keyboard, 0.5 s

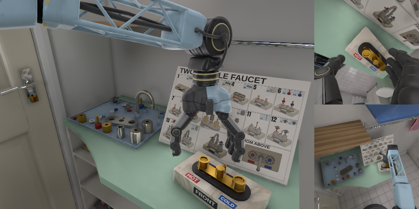R 124 312 420, 6 99 -9, 99 -7 -8, 123, tips 0 -76 177, 30 70 178, 0 70 179, -30 71 178. Camera 1250, 0 40 92, 100 1 0

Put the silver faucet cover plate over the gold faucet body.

> a56 f2 w54 q13 j1 x33 thumb 0 11 -1 index 0 -17 0 middle 0 -17 0 ring 0 -17 0
